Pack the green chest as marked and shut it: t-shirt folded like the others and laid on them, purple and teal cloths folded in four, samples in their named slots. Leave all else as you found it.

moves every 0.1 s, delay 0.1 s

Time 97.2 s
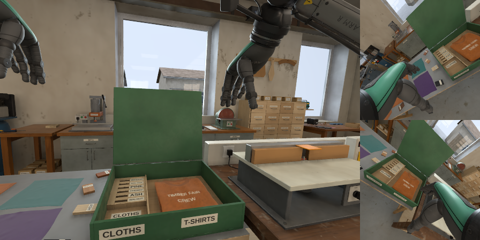C507 R537505350500600501475499597096t515488623i521606624m504606625r487607622l472604602e593514287 L419495337500600501525500403096t515512623i521394624m504394625r487393622l472396602e418504251 E486499

hold
E510510
E533535
E565568
E591596
E600606
E588594
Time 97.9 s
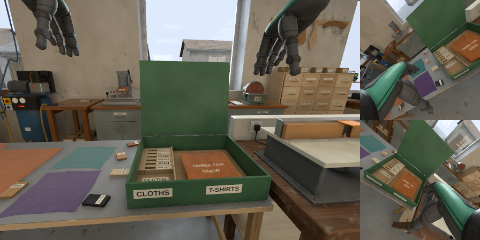C519 R560500340500600501494499600096t515488623i521606624m504606625r487607622l472604602e602509267 L442490349501600500505500400096t515512623i521394624m504394625r487393622l472396602e424499266 E497511

E559563
hold
hold
hold
hold
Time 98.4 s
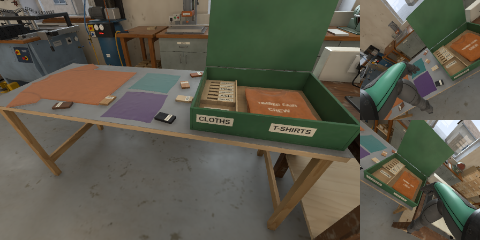C538 R592492317500600501525499597096t515488623i521606624m504606625r487607622l472604602e610501235 L483482362501600500475500403096t515512623i521394624m504394625r487393622l472396602e440491289 E515530

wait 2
E502500
E518501
E547503
E582506
E611509
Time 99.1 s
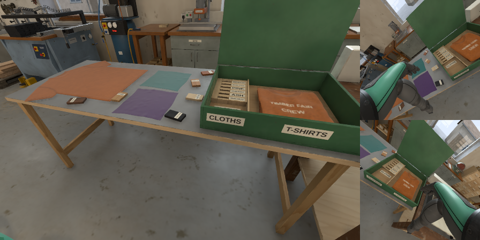C538 R600492308500600501534499594096t515488623i521606624m504606625r487607622l472604602e611501225 L496482364501600500466500406096t515512623i521394624m504394625r487393622l472396602e446491294 E520530

E623510
E616509
E589507
hold
hold
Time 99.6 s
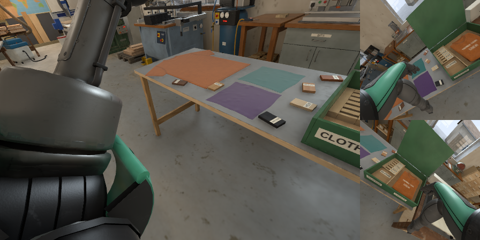C538 R630492245500600501578499563096t515488623i521606624m504606625r487607622l472604602e595501169 L569482347501600500422500438096t515512623i521394624m504394625r487393622l472396602e491491314 E552533

hold
hold
hold
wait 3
B501503500
B502508500
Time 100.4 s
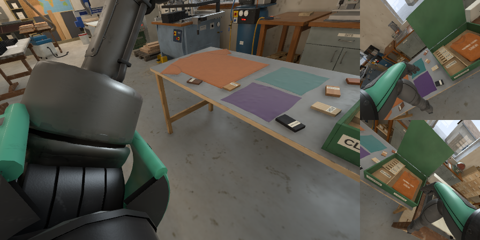C538 R630493239501600501581499558096t515488623i521606624m504606625r487607622l472604602e592501164 L576482343501600500418500442096t515512623i521394624m504394625r487393622l472396602e496491314 E555533

B504514500
B505519500
B506525500
B507530500
L499500501 B509534500
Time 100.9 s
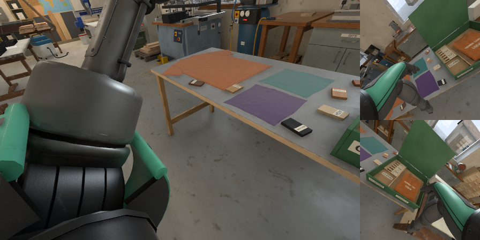C538 R630493239500600501581499558096t515488623i521606624m504606625r487607622l472604602e592501162 L576482343501600500418500442096t515512623i521394624m504394625r487393622l472396602e496491313 E555533

B510538500
B511543500
B512547500
B514551500
B515555500
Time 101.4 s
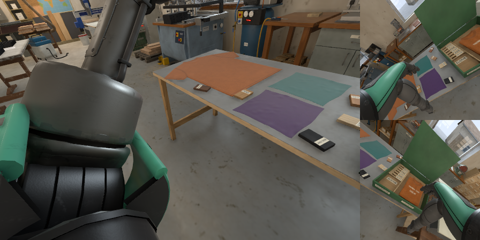C538 R631493239500600501581499558096t515488623i521606624m504606625r487607622l472604602e592501162 L576482343501600500418500442096t515512623i521394624m504394625r487393622l472396602e496491312 E555533

R499499501 B515560500
B516563500
B517566500
B518568499
B518571499
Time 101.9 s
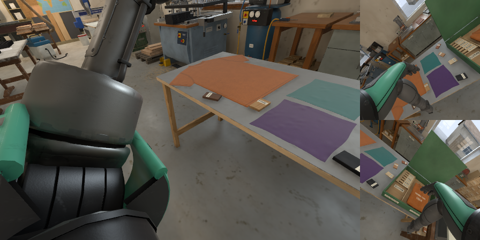C538 R630492239501600501581499558096t515488623i521606624m504606625r487607622l472604602e593501161 L576482343501600500418501442096t515512623i521394624m504394625r487393622l472396602e497491311 E555533

B519573500
B519575500
B520576500
B520578500
B520579500
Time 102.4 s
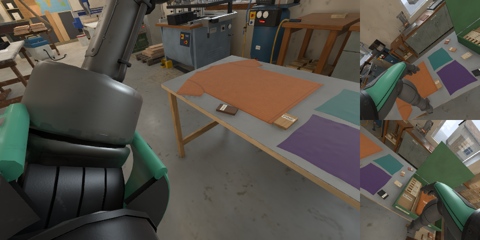C538 R630492239501600501581499558096t515488623i521606624m504606625r487607622l472604602e593501160 L576482343501600500418500442096t515512623i521394624m504394625r487393622l472396602e497491310 E555533

B520579500
B521579500
B521579500
B520578499
B520577500
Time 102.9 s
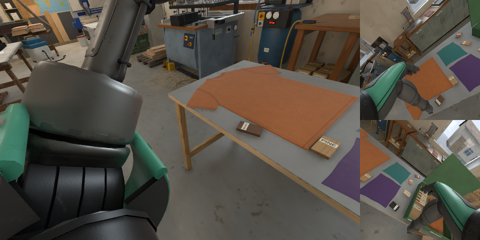C538 R630493239500600501581499558096t515488623i521606624m504606625r487607622l472604602e593501160 L576482343501600500418500442096t515512623i521394624m504394625r487393622l472396602e497491310 E555533

B520576500
B519575500
B518572499
B518570500
B518567500
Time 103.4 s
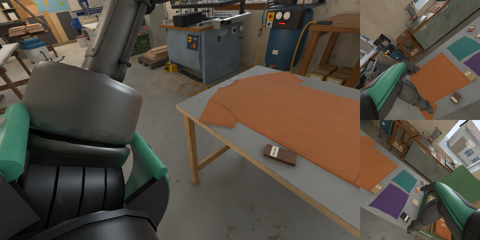C538 R630492239501600501581499558096t515488623i521606624m504606625r487607622l472604602e593501160 L576482343501600500418500442096t515512623i521394624m504394625r487393622l472396602e497491310 E555533

B517565500
B516562500
B515558500
B514554500
B513550500
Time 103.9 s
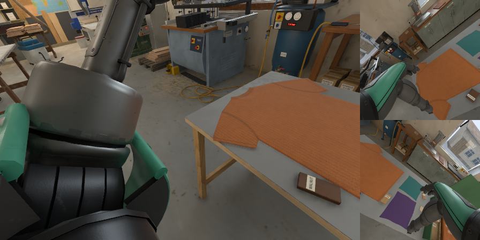C538 R630492239501600500581499558096t515488623i521606624m504606625r487607622l472604602e593501161 L576482343501600500418500442096t515512623i521394624m504394625r487393622l472396602e497491311 E555533

B512547500
B511542500
B510537500
B508532500
B507527500
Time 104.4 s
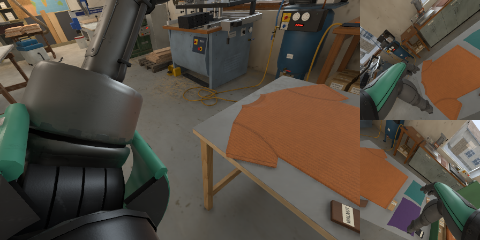C538 R630492239501600500581499558096t515488623i521606624m504606625r487607622l472604602e592501162 L576482343501600500418500442096t515512623i521394624m504394625r487393622l472396602e496491312 E555533

B506523500
B505517500
B503512500
B501507500
hold
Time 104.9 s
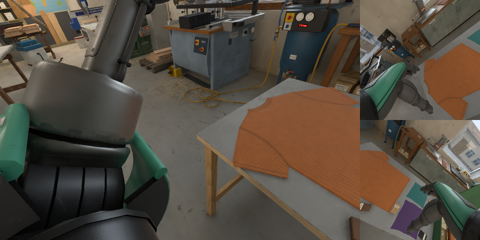C538 R630492239501600500581499558096t515488623i521606624m504606625r487607622l472604602e592501163 L576482344501600500418500442096t515512623i521394624m504394625r487393622l472396602e496491313 E555533

hold
hold
hold
hold
hold
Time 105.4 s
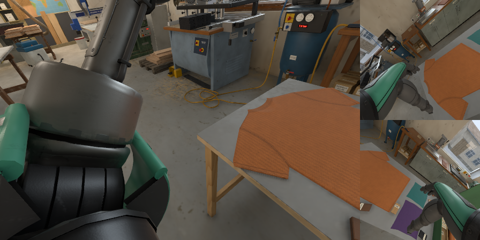C538 R630493239500600501581499558096t515488623i521606624m504606625r487607622l472604602e591501164 L576482343501600500418500442096t515512623i521394624m504394625r487393622l472396602e496491314 E555533

hold
hold
hold
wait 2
E486498
E459495
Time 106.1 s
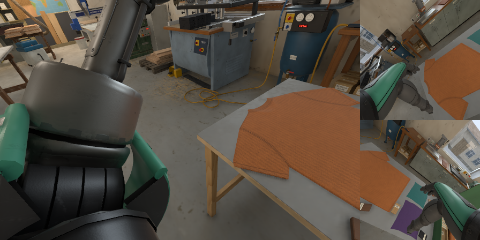C538 R630493239500600501581499558096t515488623i521606624m504606625r487607622l472604602e591501164 L576482343501600500418500442096t515512623i521394624m504394625r487393622l472396602e496491314 E555533

E423491
E389488
E365485
E356484
E362485
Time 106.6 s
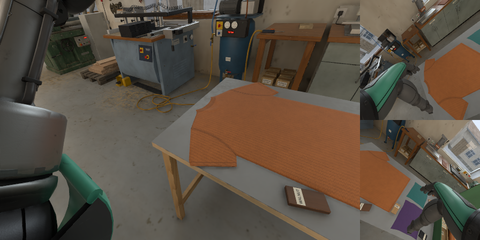C538 R617493284500600501554499584096t515488623i521606624m504606625r487607622l472604602e608501200 L528482362501600500445500416096t515512623i521394624m504394625r487393622l472396602e464491305 E533531

E384487
E418491
hold
hold
hold
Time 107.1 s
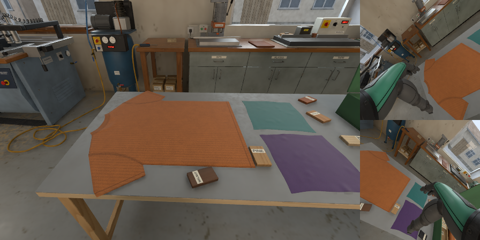C536 R568493335500600501502499600096t515488623i521606624m504606625r487607622l472604602e605502259 L452483354501600500498500400096t515512623i521394624m504394625r487393622l472396602e427492272 E501527

hold
hold
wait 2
R500502500 L500502500e500504503
R500508501e500513507 L500509501e499515509
R500517503499500500500e500524513 L500518503499500500500e498527515
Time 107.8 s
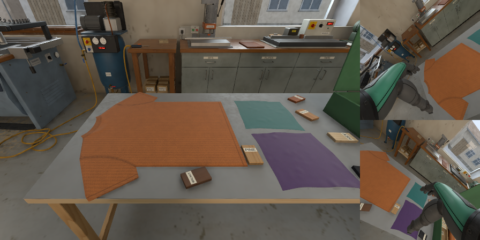C535 R566493337500600501499499600096t515488623i521606624m504606625r487607622l472604602e604502262 L449483353501600501500501400096t515512623i521394624m504394625r487393622l472396602e426492271 E500527

R500526504e501532516 L500526504e496536519
R499530504e503535514 L500530504e494540519
R500531502e503537514 L500532502499500500500e494542519
R500525500e502533513 L500526500e498536516
R500520499e500529511 L500521499e500531514
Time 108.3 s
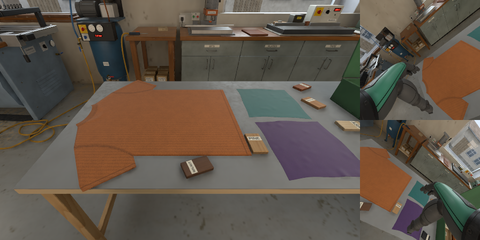C538 R566494333500600500499500600096t515488623i521606624m504606625r487607622l472604602e606505262 L449484349501600500500500400096t515512623i521394624m504394625r487393622l472396602e423498274 E500527

R500519498e500527510 L500519499e501529512
R500520499e499527511 L501520499e502529512
R500522500e499529512 L500522499e502532514
R499522499e499530513 L500522498e502533514
R500520497e499529512 L500520498500500500500e500528511
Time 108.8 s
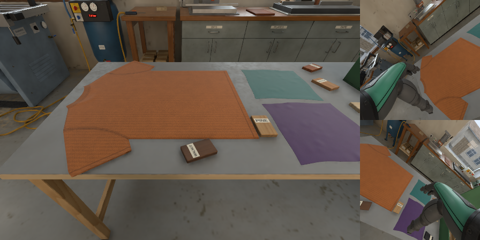C542 R566490325500600500500500600096t515488623i521606624m504606625r487607622l472604602e606505261 L449480342501600499500499400096t515512623i521394624m504394625r487393622l472396602e423498273 E500527

R500514496e497525512 L501513496501500500500e500519505
R500506495501500500500e495516509 L500505494e501510500
R500499496 L500499495e501502497
L500497497e501498498
R500498498
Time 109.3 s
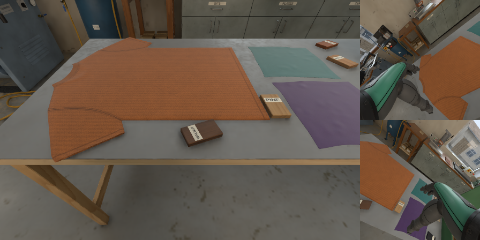C546 R566482317500600501500499600096t515488623i521606624m504606625r487607622l472604602e605501258 L449472333501600500500500400096t515512623i521394624m504394625r487393622l472396602e424493268 E500527

hold
hold
R499507503t500502501i500498501m500498500r500498500l500499501 L499508500t500498501i500502501m500502500r500502500l500501501
R498512503t500507501i500493501m500492500r500492500l500495503e506505497 L498514497t500493501i500507501m500508500r500508500l500505503
R497520504t500511501i500489501m500488500r500488500l500492504e510507494 L497522494t500489501i500511501m500512500r500512500l500508504e475517500
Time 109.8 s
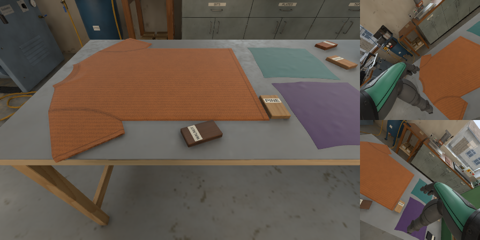C546 R566483317500600501500499600096t515488623i521605624m504606625r487606622l472604602e605502259 L449473333501600500500500400096t515512623i521395624m504394625r487394622l472396602e423494269 E500527

R497525505t500513500i500487500m500488500r500488500l500492504e513508491 L496527493t500488500i500513500m500512500r500512500l500508504e468517494
R496533507t500512500i500489500m500488500r500488500l501492504e515511491 L495535491500500500500t500488500i500511500m500512500r500512500l501508504e461519488
R496538508t500512500i500489500m500488500r500488500l501493503e514515493 L494542489500500500500t500488500i500511500m500512500r500512500l501507503e458519483
R495542510t500514500i500488500m500488500r500488500l501490502e513518496 L494547488t500486500i500512500m500512500r500512500l501510502e458519477
R495542510t500502500i500498500m500496500r500495500l500493501 L494548488t500498500i500502500m500503500r500506500l500507501e464520479
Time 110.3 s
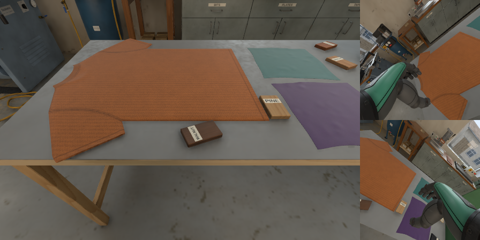C546 R564497320500600501500499600066t515506624i521587625m504588625r488588622l473592608e611507255 L447488330500600501500501400066t515494624i521413625m504413625r488412622l473408608e407503266 E500527

R495543510t500512499i500495499m500498499r500496500l500492500 L494547487t500488500i500505500m500502500r500505500l500508500
R495543509t500501500i500498500m500498500l499500500 L494547487t499500500i500502500m500502500r500502500l499500500
R495543510t500503500i500495500m500495500r500496500l500496500 L493547488t500497500i500505500m500505500r500504500l500504500
R495543510499500500500t500500501 L493547488i500501500m500502500
R495543509t501513498i500494499 L494547487t501482497i500509499m500504499
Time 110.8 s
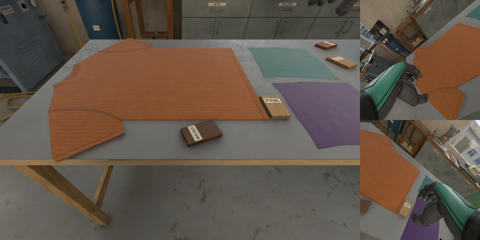C546 R562518325500600501500499600049t515516624i521579625m504580625r488580622l472583609e616516254 L444512323500600501500501400050t515485624i521421626m504420625r488421622l472417609e391515256 E500527

R495543509t502528494i500486498m500495499 L494547487t500499500i500501500m500502500
R495542509t500498500i500501500m500499500 L494547488t500491499i500506500m500504500
R495542510i500505501 L494547488t500508501i500497500m500500501
R495542510 L494548487
R495543509 L493547487m500499500
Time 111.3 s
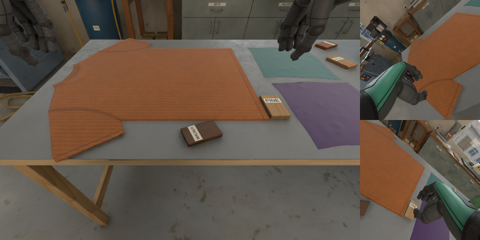C546 R559539330500600500500500600037t516524624i521574625m504576625r488578622l473580609e619524253 L441536317500600501500501400037t515477624i521427625m504424625r488423622l473420609e381527245 E500527

R495542509 L493547488500499500500
R496540508 L494545488
R496535508 L495540489
R497530507 L496533491
R497522505500499500500 L497524494
